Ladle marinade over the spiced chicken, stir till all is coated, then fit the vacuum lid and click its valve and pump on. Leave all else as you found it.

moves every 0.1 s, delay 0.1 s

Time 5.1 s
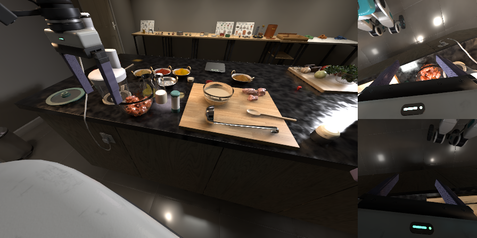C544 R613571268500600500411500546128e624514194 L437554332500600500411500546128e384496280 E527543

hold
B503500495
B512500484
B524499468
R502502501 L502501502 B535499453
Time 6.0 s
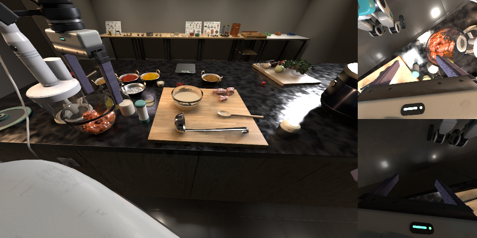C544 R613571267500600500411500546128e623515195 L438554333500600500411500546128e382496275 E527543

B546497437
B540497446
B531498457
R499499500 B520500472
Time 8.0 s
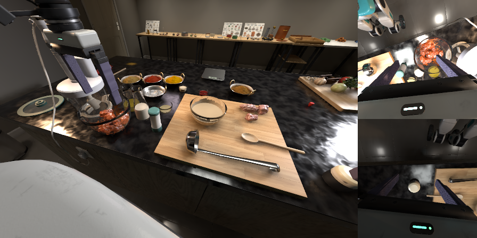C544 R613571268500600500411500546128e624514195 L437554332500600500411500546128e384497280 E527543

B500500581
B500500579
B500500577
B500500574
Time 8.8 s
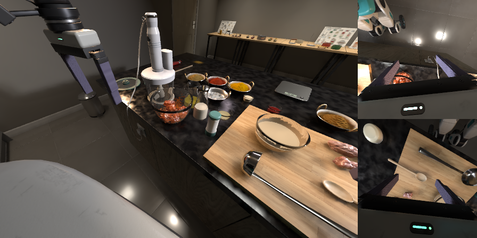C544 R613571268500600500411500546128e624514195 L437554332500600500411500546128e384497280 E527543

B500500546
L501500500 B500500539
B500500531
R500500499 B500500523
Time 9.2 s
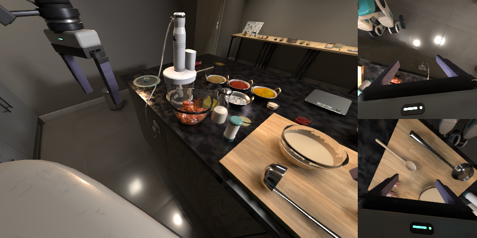C544 R613571268500600500411500546128e624514193 L437554332500600500411500546128e385497281 E527543

B500500514
R501500499 L501500500 B500500506
hold
hold
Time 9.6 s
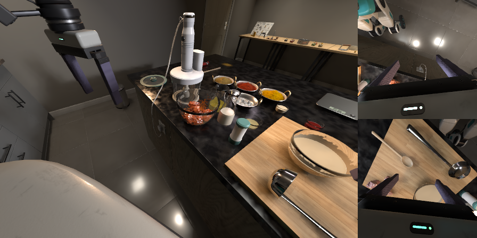C544 R613571268500600500411500546128e624514194 L437554332500600500411500546128e384496280 E527543

hold
hold
E492501
E469502
E437505
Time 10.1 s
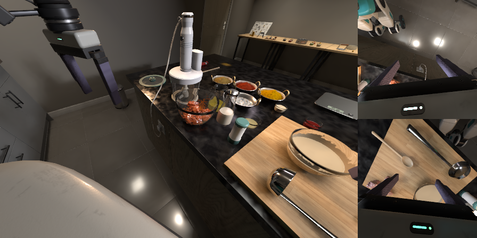C544 R610570276500600500408500540128e626514203 L430554328500600500408500539128e381496272 E523543

E404508
E380510
E371511
E379510
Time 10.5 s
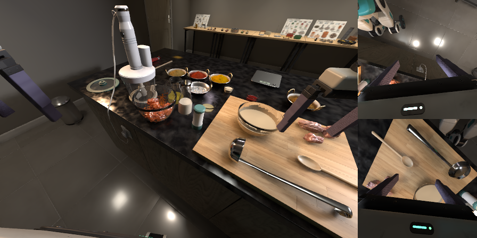C546 R580570318500600500400500497128e625514259 L395553290500600500400500497128e373495219 E498545

E402508
E437505
hold
hold
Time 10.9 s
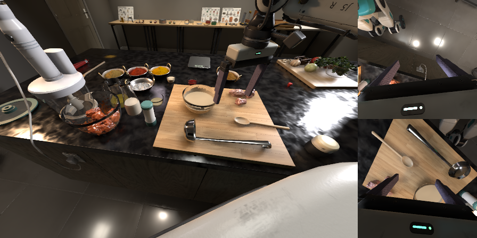C548 R545569341500600500407500463128e607513300 L380553252500600500407500463128e384495177 E478547

hold
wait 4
L499500500
L497501500501499500500
L494503500503497500500
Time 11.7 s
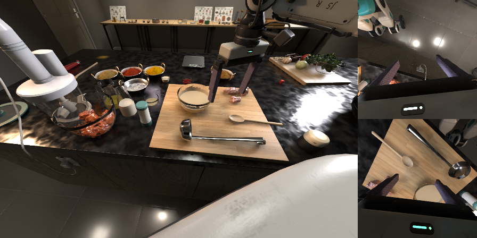C548 R544569341500600500407500463128e606513301 L380553251500600500407500463128e384495176 E478547

L491505500505495500500
L488508500506494501500
L487510502507493501500
L486512504508493500500
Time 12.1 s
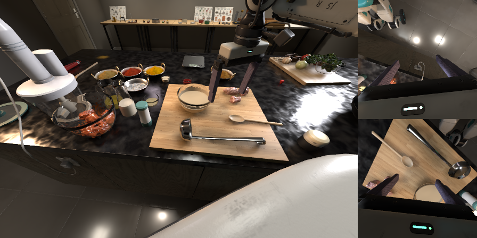C548 R544569341500600500407500463128e606513301 L375556251499600508411503455128e382502171 E478547

L486513507509492499500e491529490
L487515512510493500500e489534493
L489516517510494500500e489534497
L493516523511494500500e489534502
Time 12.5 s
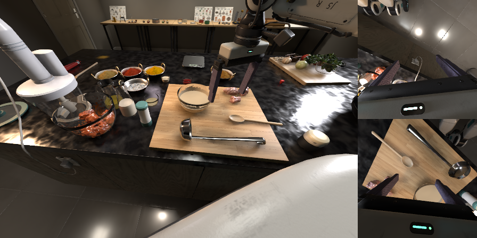C548 R544569341500600500407500463128e606513301 L369562256498597524417512446128e378516168 E478547

L497514529511495500500e488535507
L502511535511497500500e487534513
L506508539511499501500e487531518
L510503543512501502500e489526521
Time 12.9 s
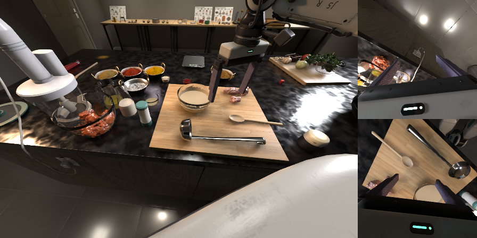C548 R544569341500600500407500463128e606513301 L369567269497592538419520444128e373531173 E478547

L514498545512502502500e490523525
Re500500500 L518493545512502503500e491517527
L520490544511503504500e492510528
Re500501500 L522486541510504504500e494505528
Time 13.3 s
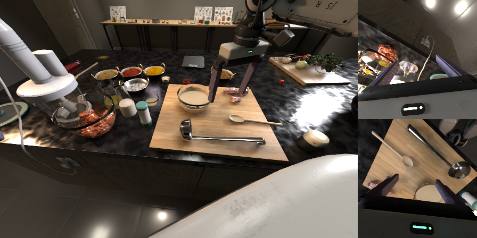C548 R544569341500600500407500463128e606513301 L377565291495583555416526452128e369539186 E478547

L523485537509504504500e495502527
L522484532509504504500e496500522
L520485526508504504500e498498519
L516487520506503503500e498498515
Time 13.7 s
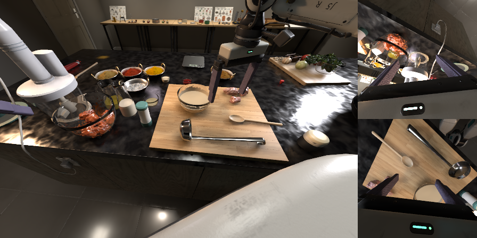C548 R544569341500600500407500463128e606513301 L386559305493575565412526460128e367539197 E478547

L513490516505503502500e499496511
L509493510504502502500
L504496504
hold
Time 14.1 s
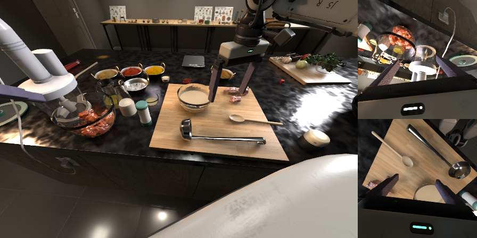C548 R544569341500600500407500463128e606513301 L390555309493572569410526464128e367538200 E478547

hold
L500500500
hold
R499497496497506502460 L501502501500500500460
R497491489490517508460 L502507502500500500460
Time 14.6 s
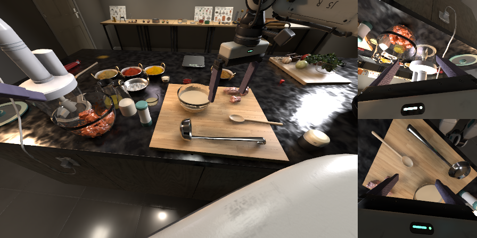C548 R544568341499600498406498466128e607513301 L390555310493572569410526464128e367538201 E478547

R495488484484526512460 L502511503500500500460
R494488481482529513460 L503512504
R493490480482529513460e516510488 L503511504
R493494480483529513460 L503511503500501500460
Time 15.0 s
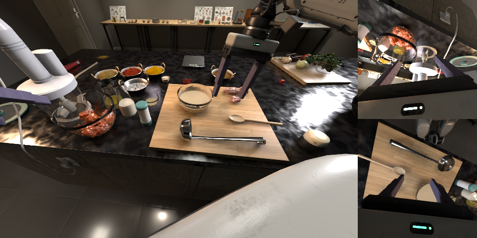C548 R541564334478596481402479504088e612517298 L391560311493572569410526464098e367539201 E478547

R494497480483529513460 L502511503500501500460
R494499479482529513470 L501512503500500500469
R493501480482529513500 L503511504
R494503480482529513500 L503511504
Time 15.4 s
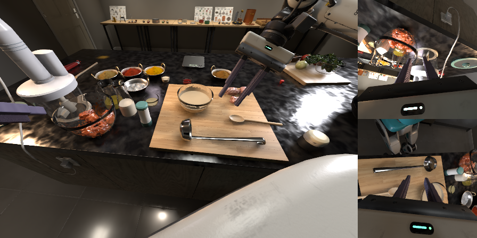C548 R538563324446580474424468557046e622529287 L392566313494572569410526465038e367541201 E478547

R494504480482529513500 L502511504
R494504481483529513500 L502511503
R495506483483528513500e514544453 L502509502
R496508485484527512500 L501505501
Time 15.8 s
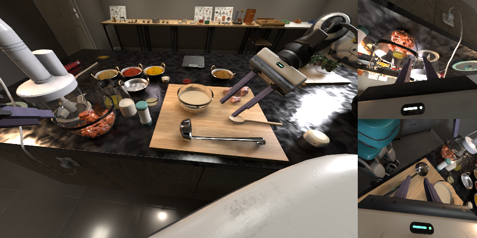C548 R536565317425564483458475587045e630546269 L393570314494572569410526465038e367542202 E478547

R496510487485525512500
R497515489486523511500
R496521492487520509500e496525454
R496530497490516507500
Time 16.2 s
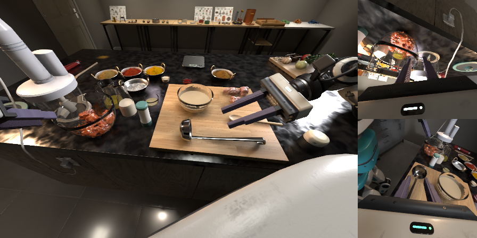C548 R534571312412547501497492600045e631560247 L393570314494572569410526465038e367543202 E478547

R497529500494510504500
R499516500
R500504500499501500500
hold
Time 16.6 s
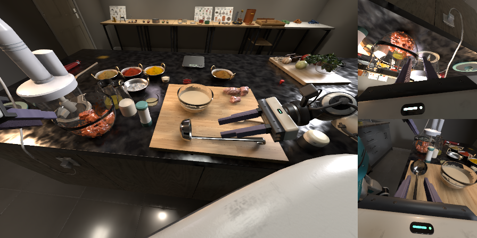C548 R533580311410543509510500600045e629562240 L393570314494572569410526465038e367543202 E478547

hold
R499511501501500500487 L500507507
R497523502e499503499 L499515515
R496526502500501499500e498504501 L499519518
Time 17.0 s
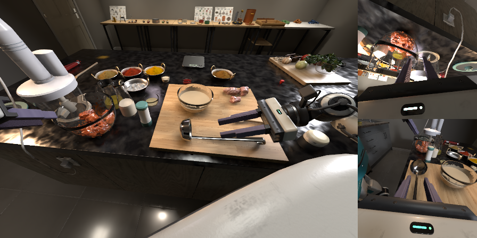C548 R532584312410543509510500599045e629563240 L393574318494572569410526465038e367544205 E478547

R497523502 L498518517
R499517501 L498517517
R500511500 L498517517
R500508500 L498518517
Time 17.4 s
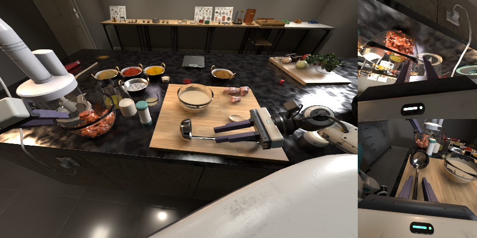C548 R532592312410543510511500599032e629564240 L393580324494572569410526465038e368548210 E478547

R500506500500500500468 L499517516
R500503500 L499513513500499501500
L499509509
L500505505500500500500
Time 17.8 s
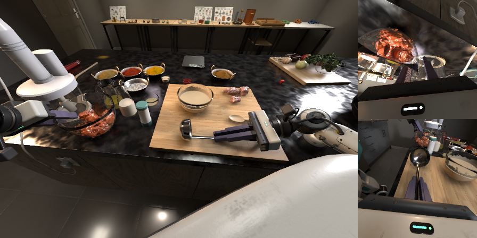C548 R532593312410543510511500599012e629564240 L392587331493572569410525464038e369551215 E478547

L500502501
hold
L500500500500500500462
hold
